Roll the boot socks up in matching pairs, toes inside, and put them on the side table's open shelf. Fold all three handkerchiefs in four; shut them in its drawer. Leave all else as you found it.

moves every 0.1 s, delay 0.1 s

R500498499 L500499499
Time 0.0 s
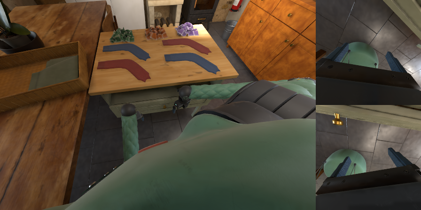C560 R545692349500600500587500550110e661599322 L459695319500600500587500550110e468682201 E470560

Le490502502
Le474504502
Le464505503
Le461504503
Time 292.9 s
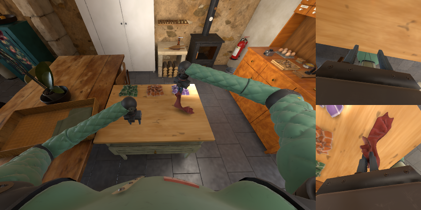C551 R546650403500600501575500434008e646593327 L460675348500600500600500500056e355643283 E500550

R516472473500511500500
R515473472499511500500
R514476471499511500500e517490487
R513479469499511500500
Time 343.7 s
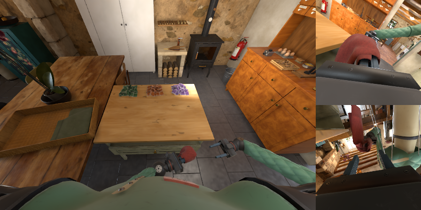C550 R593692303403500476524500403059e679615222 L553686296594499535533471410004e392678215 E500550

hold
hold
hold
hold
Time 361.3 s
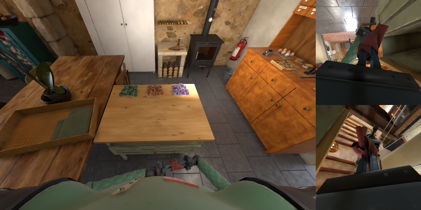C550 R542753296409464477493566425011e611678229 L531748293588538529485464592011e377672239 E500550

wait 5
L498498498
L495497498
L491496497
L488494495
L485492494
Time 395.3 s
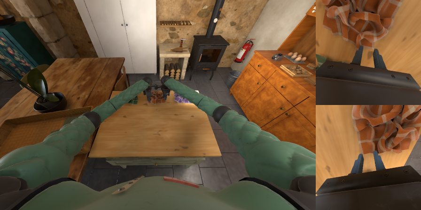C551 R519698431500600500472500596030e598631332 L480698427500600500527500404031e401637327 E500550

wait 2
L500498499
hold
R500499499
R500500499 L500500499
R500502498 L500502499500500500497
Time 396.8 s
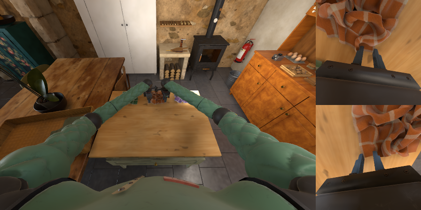C551 R519704430500600500472500596027e598633331 L480704427500600500527500404028e403639326 E500550

R501499498 L500499499
hold
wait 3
R500499499 L500499499
R500500499 L500500499
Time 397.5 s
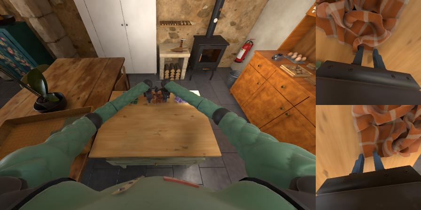C551 R519705429500600500472500596027e598634330 L480705427500600500527500404028e403639326 E500550

R500501499 L500501499
R500501499 L500501499
R500502499 L500502499
R500502499 L499503498
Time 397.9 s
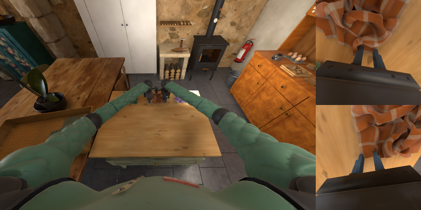C551 R519706429500600500472500596027e598634330 L480706427500600500527500404028e403639326 E500550

R500502498 L499503498
R500502498501500500497 L499502499
R500503499 L500502499
R501503499 L500503499
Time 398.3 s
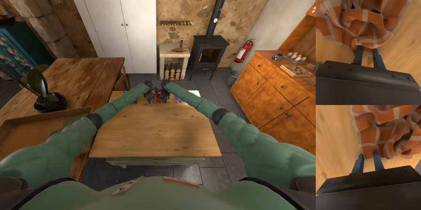C551 R519707429500600500472500596025e597634330 L479707427500600500527500404028e403639326 E500550

R500498499 L500498499500500500497
L500498499500500500508
L500499499500500500510
hold
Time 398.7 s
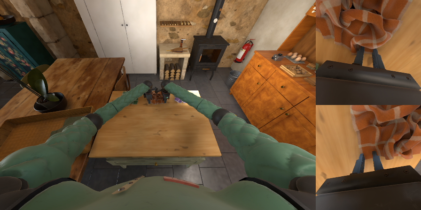C551 R519707429500600500472500596024e597634330 L479707428500600500527500404025e403639326 E500550

R501499499500500500503
L500498499500500500490
hold
R500499499500500500497 L500500499
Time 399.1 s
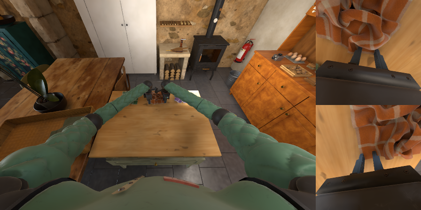C551 R519707429500600500472500596027e597634330 L479707427500600500527500404035e403639326 E500550

R500500499500500500491 L500501499500500500492
L500502499
R500501499
R500501499500500500503
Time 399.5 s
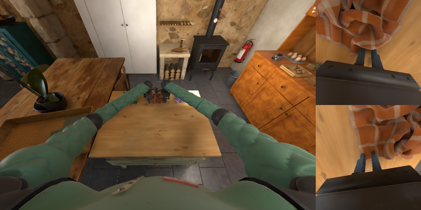C551 R519707430500600500472500596018e597635331 L479707428500600500528500404019e404639327 E500550

R500501499500500500497 L500502499500500500496
hold
hold
L500501499
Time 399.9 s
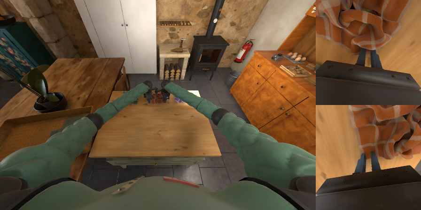C551 R519707430500600500472500596016e597635331 L479707428500600500528500404015e404639327 E500550

R500501499500500500494 L500501499500500500494
hold
R500501499500500500497 L500501498500500500497
hold
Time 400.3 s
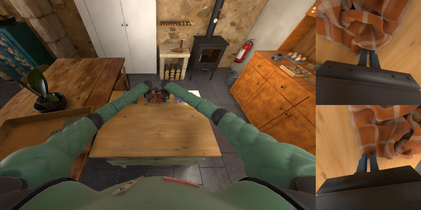C551 R519707430500600500472500596004e597634331 L480707428500600500528500404003e404639327 E500550

R500501499500500500495 L500501498500500500495
hold
R500500499
L500502499
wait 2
R500501498 L499501498
R501500496500501500500 L498501496500501500500
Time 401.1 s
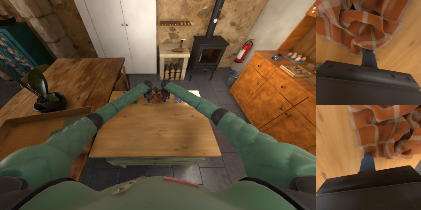C551 R519707430500600500472500596000e597634331 L480707428500600500528500404000e404639327 E500550

R502500492500503500500 L497501493500502500500
R503500489500504500500 L496501490500503500500
R504500487500504500500 L495501488500504500500
R504500487500504500500 L495500488500504500500
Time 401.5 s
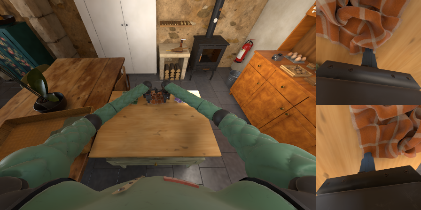C551 R520707427500600500476500597000e599635329 L478707426500600500525500403000e401640325 E500550

R504500488500504500500 L494500488500504500500
R504500487500504500500 L494501488500504500500
R505500487500504500500 L495501488500504500500
R504500487500504500500 L496501488500504500500
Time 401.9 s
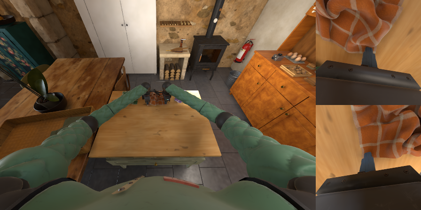C551 R522707422500600500482500598000e604638325 L476707421500600500519500402000e396641322 E500550

R504501487500504500500 L495501488500504500500
R504501487500504500500 L495501488499505500500
R504500487499504500500 L495501488499505500500
R504501487499504500500 L495501489500504500500
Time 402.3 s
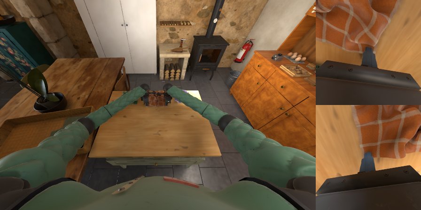C551 R523707418500600501487499599000e607639322 L474707417500600500513500401000e392641320 E500550

R504501487500504500500 L494501489500504500500
R504501487500504500500 L494501488500504500500
R504500488500504500500 L496500489500504500500
R504500490500503499500 L496500491
